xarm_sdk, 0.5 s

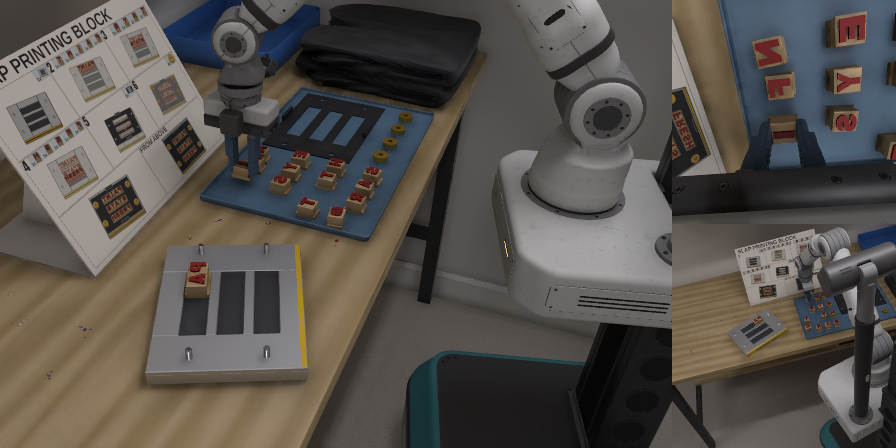R 601 -2 39, 0 0 -100, -96 27 0, 25. Camera 397 988 655, 4 -81 -59, -100 -8 5
arm.set_servo_cartesian([600.7, -1.6, 38.7, 179.7, -0.1, -105.6])
arm.set_gripper_position(193)

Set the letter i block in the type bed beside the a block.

arm.set_servo_cartesian([601.9, 62.6, 74.9, 179.9, 0.0, -100.6])
arm.set_gripper_position(147)
